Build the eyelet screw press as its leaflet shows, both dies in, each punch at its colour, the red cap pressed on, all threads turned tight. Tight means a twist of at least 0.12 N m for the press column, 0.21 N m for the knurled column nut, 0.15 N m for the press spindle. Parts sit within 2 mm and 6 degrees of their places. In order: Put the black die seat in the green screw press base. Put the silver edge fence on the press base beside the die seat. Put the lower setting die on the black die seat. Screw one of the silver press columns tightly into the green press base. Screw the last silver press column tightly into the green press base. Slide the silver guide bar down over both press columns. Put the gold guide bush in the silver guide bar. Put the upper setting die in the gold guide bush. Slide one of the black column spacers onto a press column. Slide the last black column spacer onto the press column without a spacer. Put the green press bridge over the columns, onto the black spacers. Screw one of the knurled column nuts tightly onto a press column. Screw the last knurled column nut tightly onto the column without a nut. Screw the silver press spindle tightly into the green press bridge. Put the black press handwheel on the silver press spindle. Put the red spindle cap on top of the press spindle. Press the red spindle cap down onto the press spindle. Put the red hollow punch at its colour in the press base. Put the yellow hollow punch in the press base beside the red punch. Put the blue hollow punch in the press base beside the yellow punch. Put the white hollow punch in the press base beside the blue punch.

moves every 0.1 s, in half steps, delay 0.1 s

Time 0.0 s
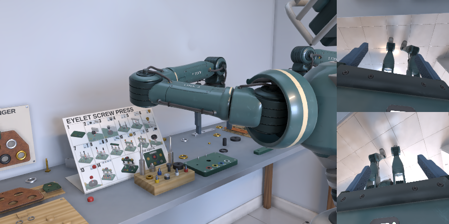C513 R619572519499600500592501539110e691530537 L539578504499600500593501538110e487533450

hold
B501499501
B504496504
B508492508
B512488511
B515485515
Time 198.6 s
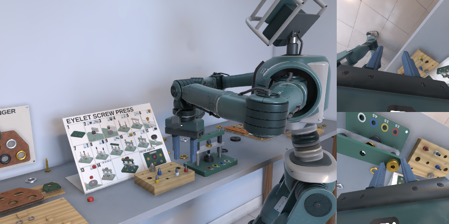C513 R532601562499600499499499400036e562554630 L512593473500600500416500554046e552543410

R500500500499392499500
R500500500499390499500
R499500501500390500500
R500500500500392500500
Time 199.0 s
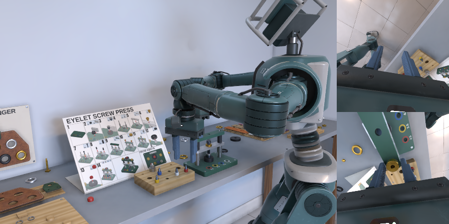C513 R532601562500600499573500432036e562553630 L512593473500600500416500554046e552543410

R500500500500392500500
R500500500500392500500
R500500500499392499500
R500500500499392499500
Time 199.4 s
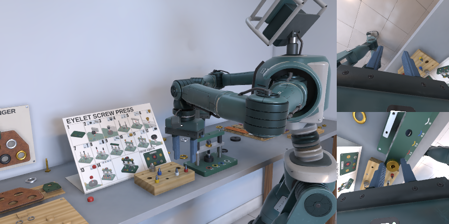C513 R532601562500600499600500507036e562551630 L512593473500600500416500554046e552543410

R500500500500390500500
R500500500500390500500
R500500500500392500500
R500500500500392500500
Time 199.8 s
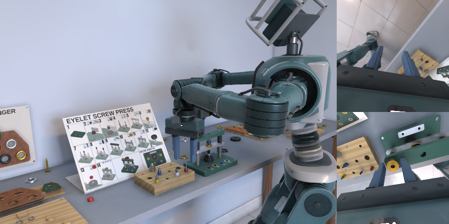C513 R532601562500600499571501571036e562550630 L512593473500600500416500554046e552543410

R500500500499390499500
R500500500499390499500
R497500500500392500500
R500500500500392500500
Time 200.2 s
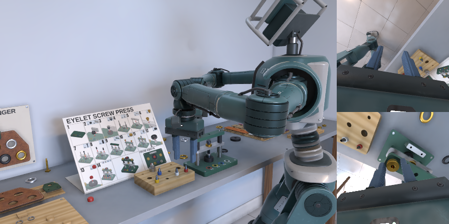C513 R531601562500600499486501599036e562549631 L512593473500600500416500554046e552543410

R500500500500390500500
R500500500500392500500
R500500500500400500500
R500500500500436500500
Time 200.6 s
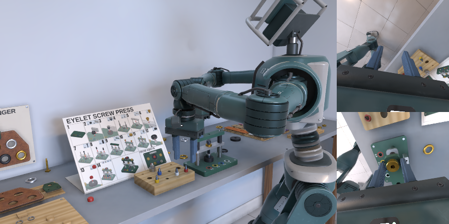C513 R532601562500600499422500562036e562548631 L512593473500600500416500554046e552543410

hold
hold
hold
R500500500500500500464
hold
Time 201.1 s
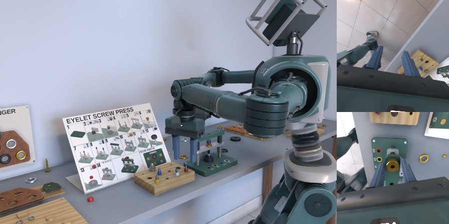C513 R532601562500600499419500559036e562548631 L512593473500600500416500554046e552543410

hold
hold
hold
hold
R500500500500524500500
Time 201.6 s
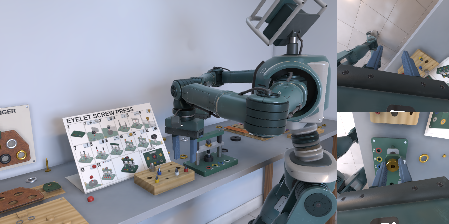C513 R532601562500600499419500559027e562548631 L512593473500600500416500554046e552543410

R500500500500568500500
R500500500500598500500
R500500500500608500500
R500500500500610500500
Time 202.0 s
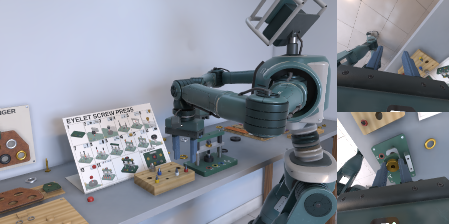C513 R532601562500600499480501598027e562549631 L512593473500600500416500554046e552543410

R500500500500610500500
R500500500500610500500
R500500500500610500500
R500500500500608500500
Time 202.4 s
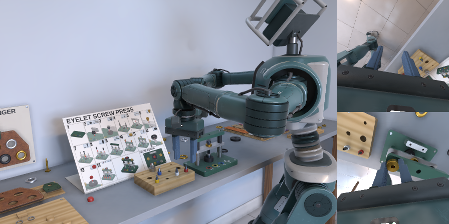C513 R532601562500600499559501581027e562550631 L512593473500600500416500554046e552543410

R500500500500608500500
R500500500500608500500
R500500500500610500500e500500500
R500500500500608500500
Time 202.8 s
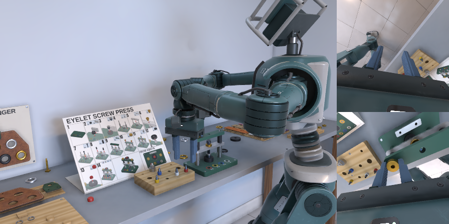C513 R532601562500600499599501512027e562551631 L512593473500600500416500554046e552543410

R500500500500608500500
R500500500500610500500
R499500499501610499500
R499500499501610499500
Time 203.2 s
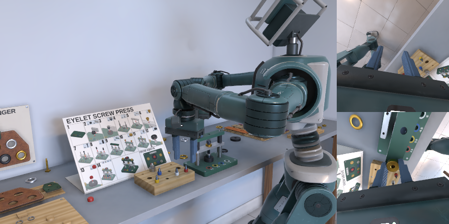C513 R532601562500600499583499444027e562553630 L512593473500600500416500554046e552543410

R500500500501610501500
R500500500501610501500
R499500499500608500500
R499500499500608500500
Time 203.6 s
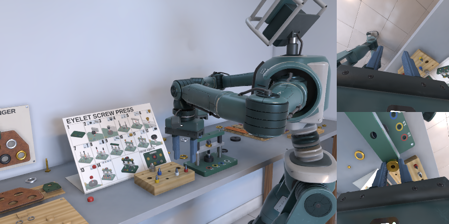C513 R532601562500600499514499401027e562555630 L512593473500600500416500554046e552543410

R500500500501608501500
R500500500501610501500
R500500500501608499500
R500500500501610499500e500502500
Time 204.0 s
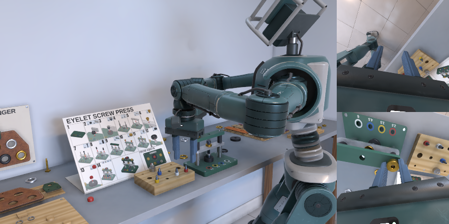C513 R532601562500600499430499429027e562557630 L512593473500600500416500554046e552543410

R500500500501610499500
R500500500501608499500
R500500500501608499500
R500500500501584499500
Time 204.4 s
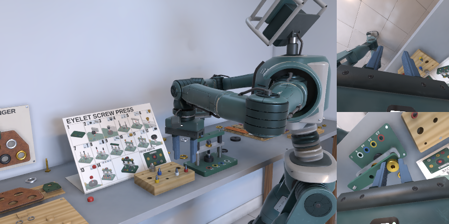C513 R532601562499600499400499493027e563558630 L512593473500600500416500554046e552543410

R500500500501542499500
hold
hold
R500500500500454500510
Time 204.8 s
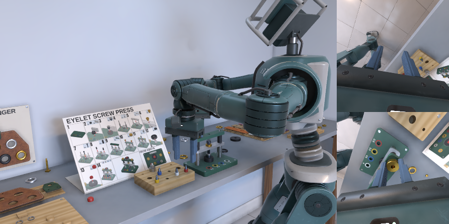C513 R532601562499600499400499507027e563559629 L512593473500600500416500554046e552543410

R500500500500408500500
R500500500501390499500
R500500500501390499500
R500500500499392499500
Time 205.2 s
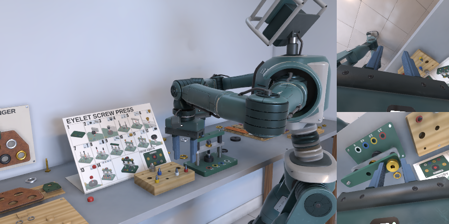C513 R532601562500600499427499432037e562556629 L512593473500600500416500554046e552543410

R500500500499392499500
R500500500500392500500
R500500500500392500500
R500500500500392500500
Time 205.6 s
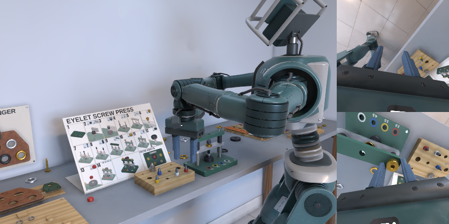C513 R532601562500600499489499401037e562554630 L512593473500600500416500554046e552543410

R500500500500392500500
R500500500499390499500
R500500500499390499500
R500500500499390501500
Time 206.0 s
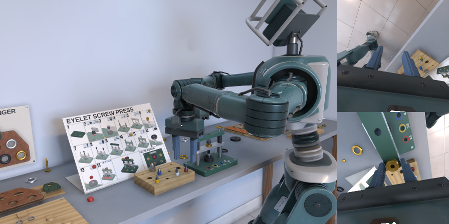C513 R532601562500600499573500431037e562553630 L512593473500600500416500554046e552543410

R500500500500390500500
R500500500500390500500
R500500500499392499500
R500500500499392499500
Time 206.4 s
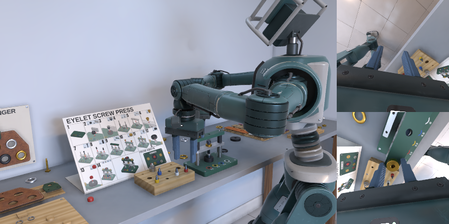C513 R532601562500600499600500507037e562551630 L512593473500600500416500554046e552543410

R500500500500392500500
R500500500500392500500
R500500500500390500500
R500500500500390500500
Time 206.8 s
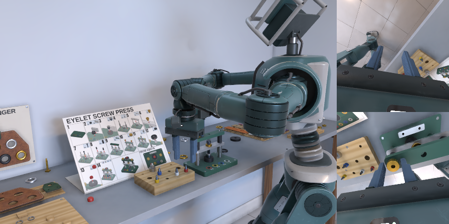C513 R532601562500600499571501571037e562550630 L512593473500600500416500554046e552543410

R500498500500390500500
R500498500500392500500
R500500500500392500500
R500502500500392500500
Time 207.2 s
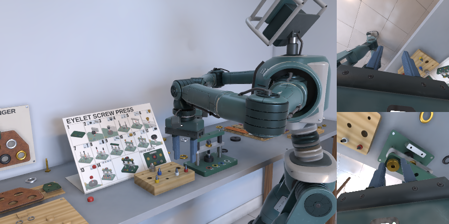C513 R532601562499600499496501600037e562549631 L512593473500600500416500554046e552543410

R500500500501392499500
R500500500501390499500
R500500500499398499500
R500500500499438499500
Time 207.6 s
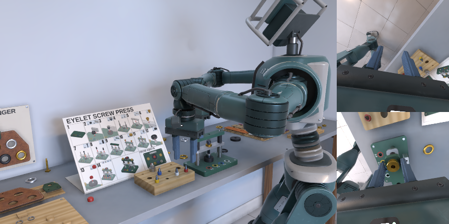C513 R532601561500600499425501567037e562548631 L512593473500600500416500554046e552543410

R499500501500478500500
R500500500
hold
R500500500500500500464
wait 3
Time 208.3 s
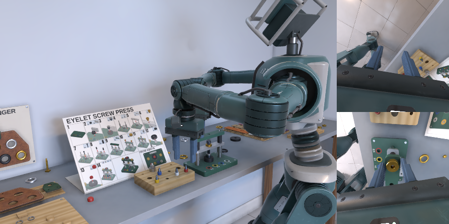C513 R532601562500600499419500559037e562548631 L512593473500600500416500554046e552543410

hold
hold
hold
hold
